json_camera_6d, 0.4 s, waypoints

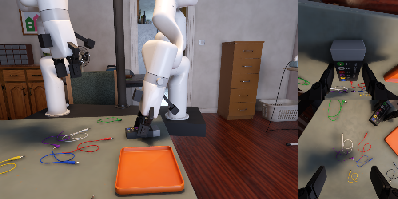R -251 -81 611, 12 96 26, 72 9 -69, 89. L -26 90 656, -29 94 16, 21 23 -95, 61. Camera 1074, -1 -97 -24
{"right": {"position": [-0.251, -0.081, 0.611], "rotation": [0.681, -0.274, 0.679, 0.721, 0.094, -0.686], "gripper": 0.089}, "left": {"position": [-0.026, 0.090, 0.656], "rotation": [0.933, 0.246, 0.262, 0.207, 0.229, -0.951], "gripper": 0.061}}

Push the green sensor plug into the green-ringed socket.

{"right": {"position": [-0.240, -0.072, 0.627], "rotation": [0.709, -0.244, 0.661, 0.698, 0.112, -0.707], "gripper": 0.069}, "left": {"position": [-0.025, 0.086, 0.655], "rotation": [0.933, 0.246, 0.264, 0.208, 0.230, -0.951], "gripper": 0.061}}
